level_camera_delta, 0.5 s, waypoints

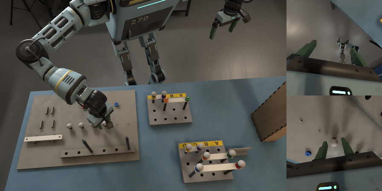R -185 884 394, 0 100 1, -64 1 -77, 45. L 396 694 802, 0 100 0, -90 0 -44, 110. Base. Camera 923, 0 85 53, 100 0 0

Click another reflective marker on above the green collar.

R500506500500500500460 L500500500 B500500500
